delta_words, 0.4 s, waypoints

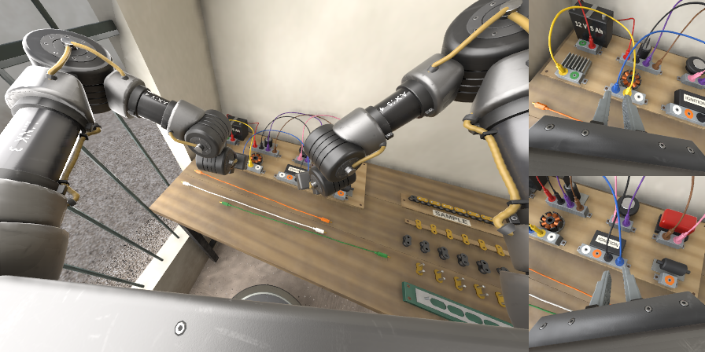R 150 465 362, 2 81 59, 98 -14 15, 21. L -95 465 457, 13 70 70, 97 6 -24, 21. Base. Camera 576, 0 78 63, 100 0 0

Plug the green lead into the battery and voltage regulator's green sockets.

R right 14 up 31 near 35 tipnear 20 ccw 14 tipright 13 L left 9 up 30 near 30 tipnear 8 cw 12 tipleft 14 B500500500
